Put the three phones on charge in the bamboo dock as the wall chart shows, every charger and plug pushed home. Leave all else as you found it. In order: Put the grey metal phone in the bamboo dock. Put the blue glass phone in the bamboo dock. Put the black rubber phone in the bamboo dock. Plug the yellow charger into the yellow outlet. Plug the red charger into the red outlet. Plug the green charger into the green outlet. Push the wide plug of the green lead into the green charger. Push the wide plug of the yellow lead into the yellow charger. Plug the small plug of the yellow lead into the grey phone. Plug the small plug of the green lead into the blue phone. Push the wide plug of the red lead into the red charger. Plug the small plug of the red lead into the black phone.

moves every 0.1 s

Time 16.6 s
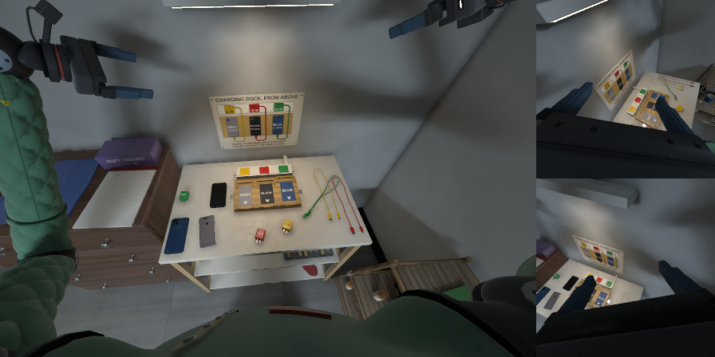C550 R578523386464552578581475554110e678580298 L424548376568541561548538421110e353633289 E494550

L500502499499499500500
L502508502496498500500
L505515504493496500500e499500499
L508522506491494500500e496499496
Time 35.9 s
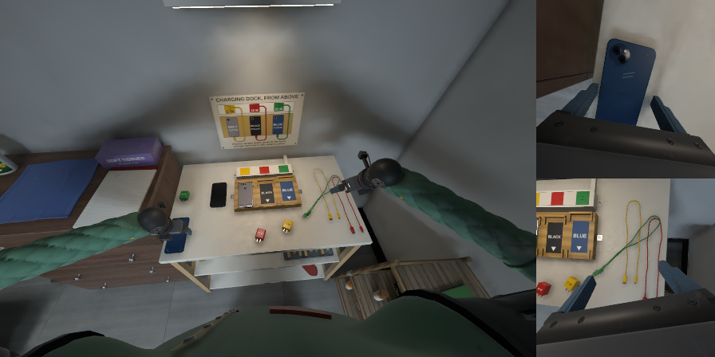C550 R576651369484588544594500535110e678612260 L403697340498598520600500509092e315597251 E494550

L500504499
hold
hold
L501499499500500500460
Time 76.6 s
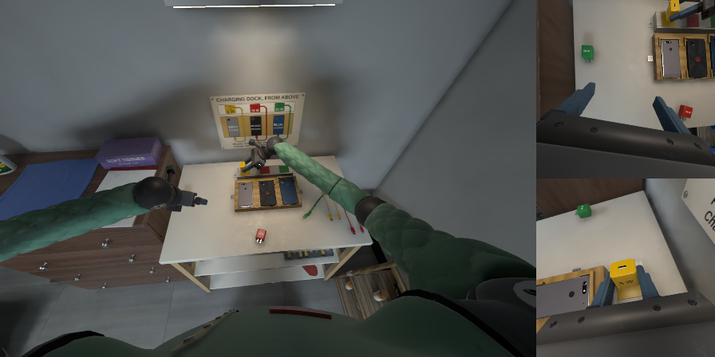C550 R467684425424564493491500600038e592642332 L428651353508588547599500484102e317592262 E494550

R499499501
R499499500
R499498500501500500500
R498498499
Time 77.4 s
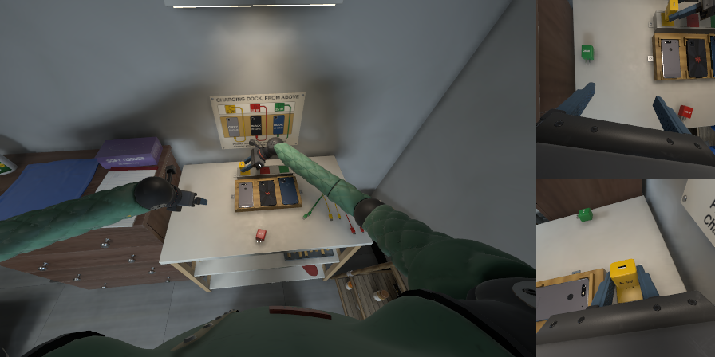C550 R466684425421561493491499600038e591644330 L428651353508588547599500484102e317592262 E494550

R505499498499500512500
R505500499499500511500
R505501500
R504502499
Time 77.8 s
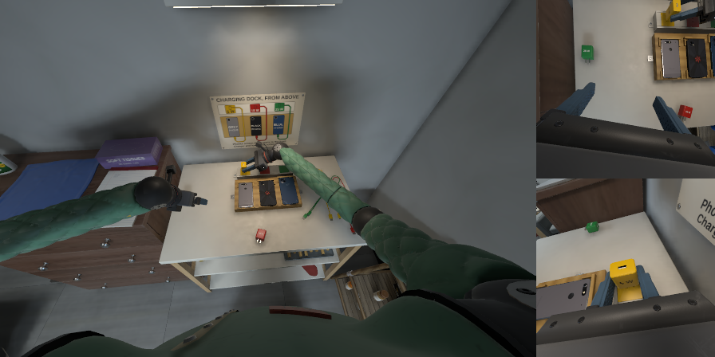C550 R468684425412547492491499600038e589649326 L428651353508588547599500484102e317592263 E494550

hold
R503502499
hold
hold
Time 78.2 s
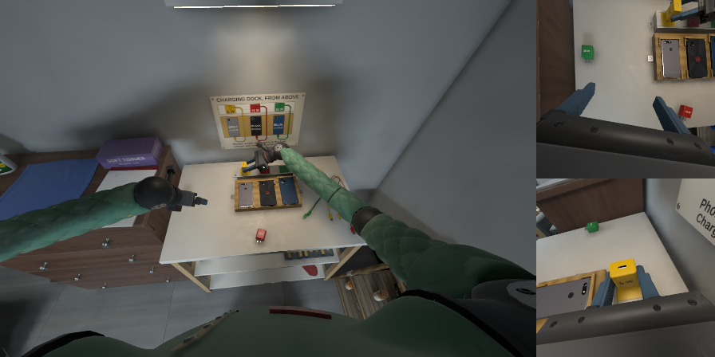C550 R468684425412547492491499600038e590649326 L428651353508588547599500484102e317592263 E494550

R503504499
R503506499
R503508499500500499500
R502510499
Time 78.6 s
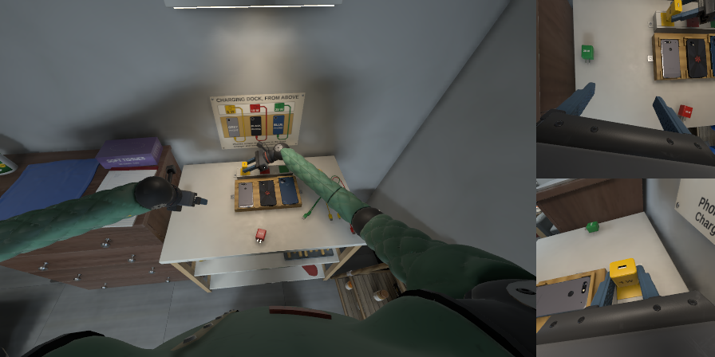C550 R469684426412546492491500600038e589649326 L428651354508588547599500484102e317592263 E494550

R501512498
R500512498
R499510498500500499490
R499507498500500499490
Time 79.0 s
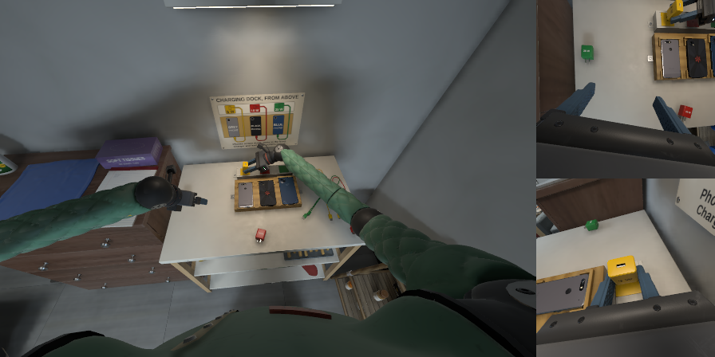C550 R469686426411546492490500600038e588649326 L428651354508588547599500484102e317592263 E494550

R499506498500500498490
hold
hold
hold
R500502498
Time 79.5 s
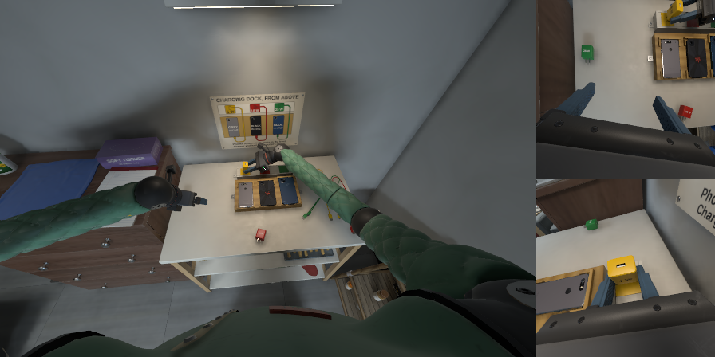C550 R469686426412546492490500600037e589649326 L428651354508588547599500484102e317592263 E494550

R501499499500500499510
R501498499500500499509
hold
R502495498501500500500
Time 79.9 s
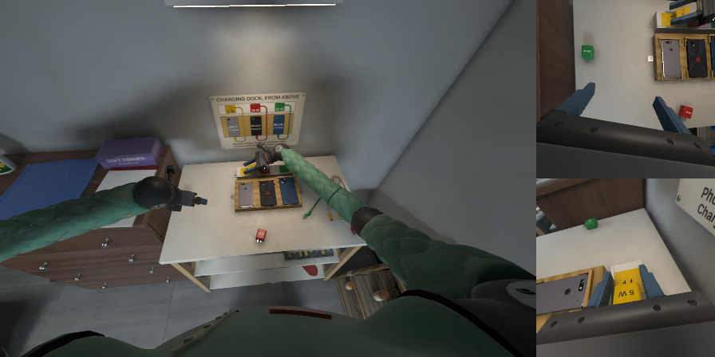C550 R469686425412547492490500600046e590649325 L428651353508588547599500484102e317592262 E494550

R502495498
R501493499
R501490499
R501483499
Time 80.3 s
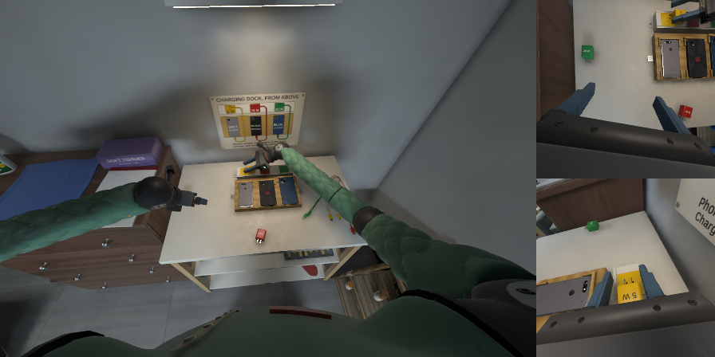C550 R469683425412547492490499600046e590649325 L428651353508588547599500484102e317592262 E494550

R501479499
R501481499e500493508
R500487499500500500467e499494507
R500493499
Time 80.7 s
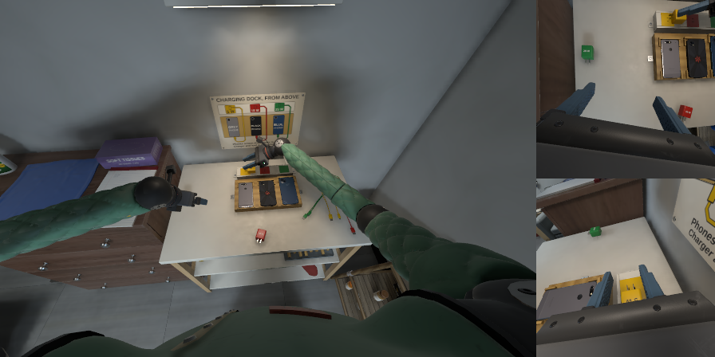C550 R469677425412547492491499600046e593647327 L428651353508588547599500484102e317592262 E494550

R501496499
hold
R501499499
R501503499
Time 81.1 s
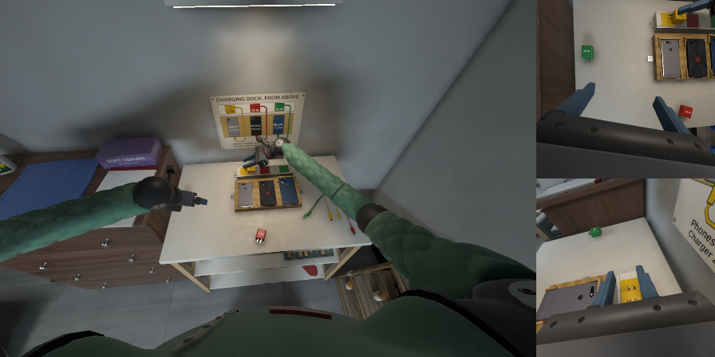C550 R469677425412547492491499600026e593646327 L428651353508588547599500484102e317592262 E494550

R501506499
R501507499
R501507499
R501508499
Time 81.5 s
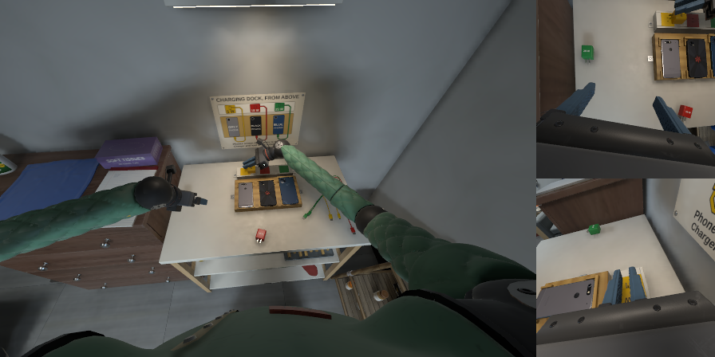C550 R469680425412547492491499600013e592647326 L428651353508588547599500484102e317592262 E494550

R501507499
R501503499
R501500499
hold
hold
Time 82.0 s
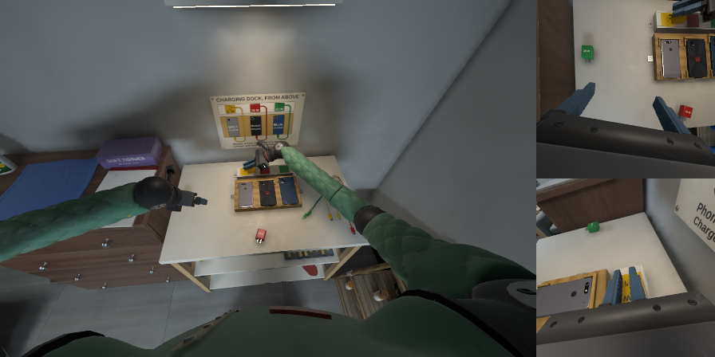C550 R469682425412547492491499600013e591648326 L428651353508588547599500484102e317592262 E494550

R501505499
R501510499
R501507499
hold
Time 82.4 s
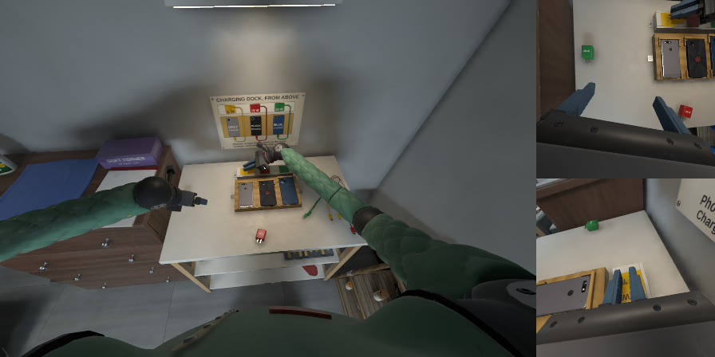C550 R469684425412547492490499600013e590649326 L428651353508588547599500484102e317592263 E494550

hold
R502506499
R502510499
R502511499
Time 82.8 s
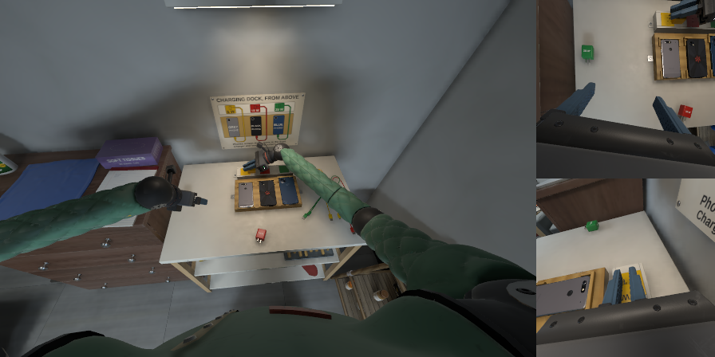C550 R469685426412546492490499600013e589649326 L428651354508588547599500484102e317592264 E494550

hold
hold
R503506499
R503500499500500499532
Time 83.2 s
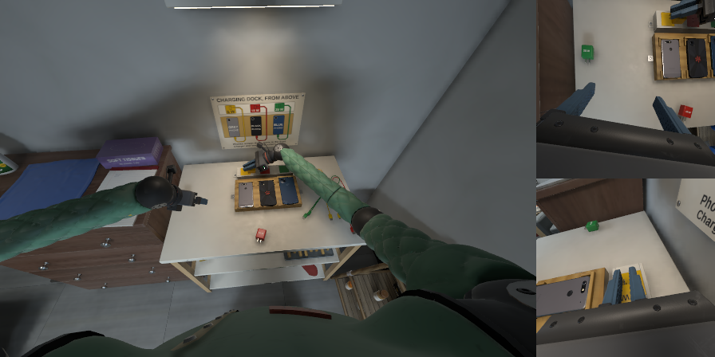C550 R469685426412546492490499600013e589649327 L428651354508588547599500484102e317592264 E494550

R503489499
R502478499500500499540
R501474498500500500530
R501481497
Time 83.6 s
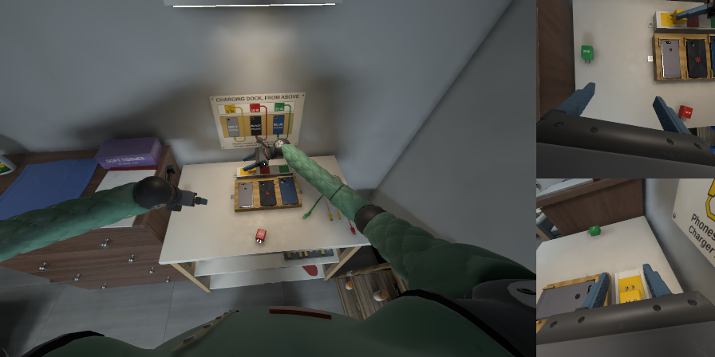C550 R469678425412547492491500600059e592647326 L428651353508588547599500484102e317592262 E494550

R501490498
hold
hold
hold
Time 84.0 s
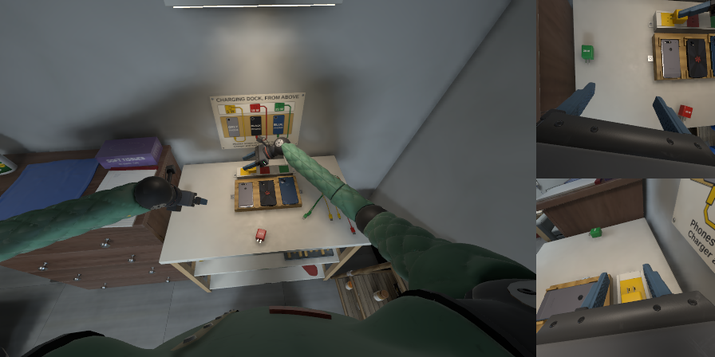C550 R469676425412547492490500600060e592647327 L428651353508588547599500484102e317592263 E494550

hold
hold
hold
hold
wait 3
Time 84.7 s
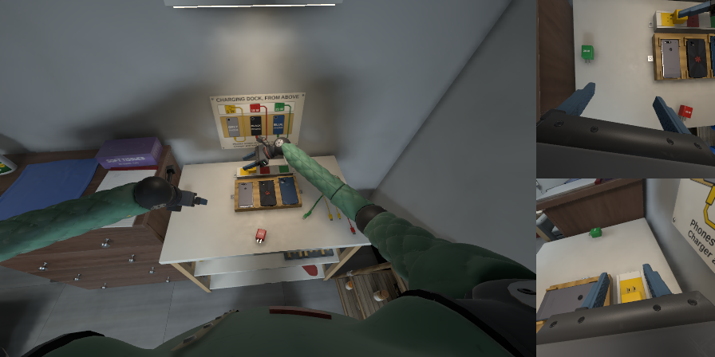C550 R469676425412547492490500600060e592647327 L428651353508588547599500484102e317592262 E494550

R501498496501496498500
R501498492502491495500
R502498488503483492500
R504498483504476489500e488474531
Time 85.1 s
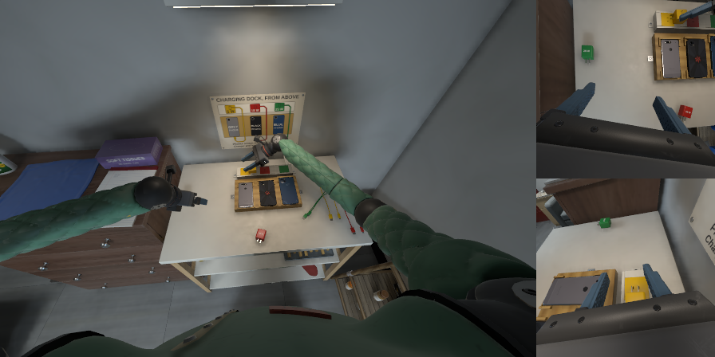C550 R469676421419555478472498596060e591643331 L428651353508588547599500484102e317592262 E494550

R504497481505473487500
R505497481506472487500
R505497480507471487500
R505497480509471488500
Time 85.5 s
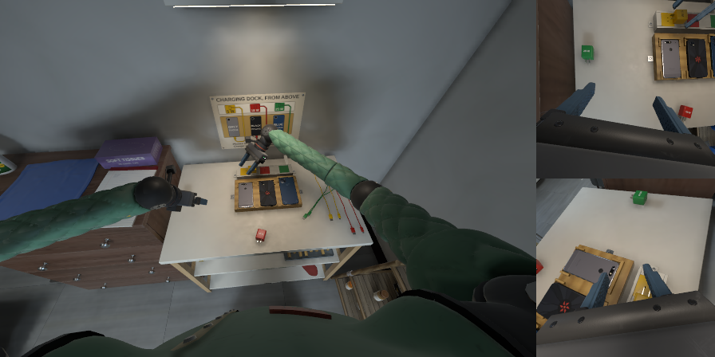C550 R471676413445571456436498577060e588633342 L428651353508588547599500484102e317592262 E494550

R505496479511470489500
R506497479511470490500
R506497480512470491500e486479518
R506498481512471493500e490481515
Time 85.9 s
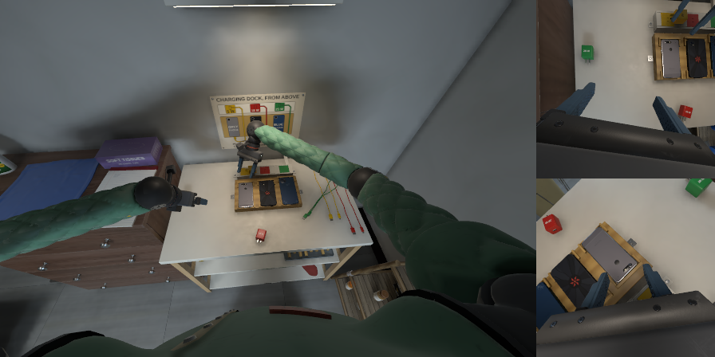C550 R473675405476585452409498542060e584624349 L429651353508588547599500484102e317592262 E494550

R506497481513471495500e494484512
R507498481514471496500e497486510
R508498482514472498500
R508499484514472499500
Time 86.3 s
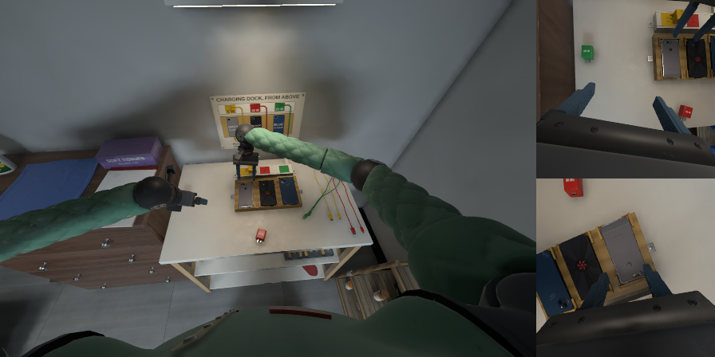C550 R476675397498594466400498500060e586618353 L429651353508588547599500484102e317592262 E494550

R508499488514471501500
R507499494514471502497
R507500503514471504500
R506500510513471505496e508487505
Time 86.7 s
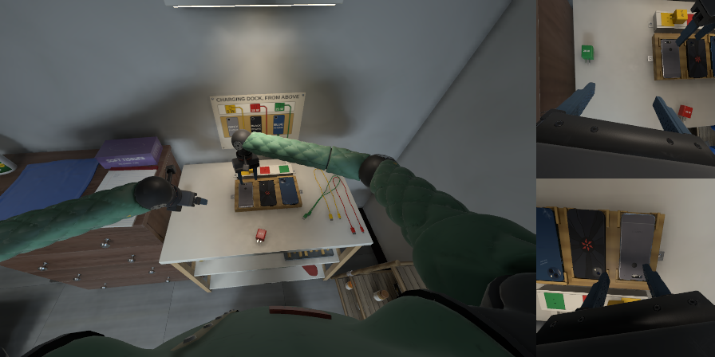C550 R478676396505599487409499458055e592614355 L429651353508588547599500484102e317592262 E494550

R505501515512472507500e509487505
R504500518511472508500
R503501518511472510500
R502500518510471511500
